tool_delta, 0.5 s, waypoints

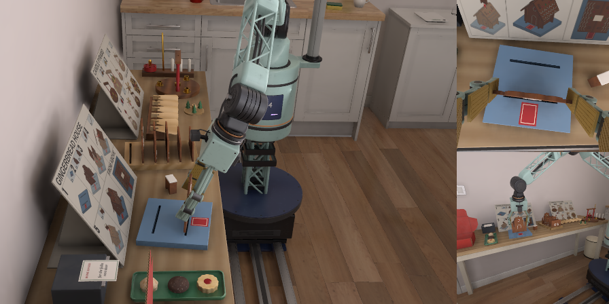R -69 850 1186, -43 90 2, 4 -1 100, 129. Base. Camera 944, 3 50 86, 100 -6 0

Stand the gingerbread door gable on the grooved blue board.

R500500505500495500491 B500500500
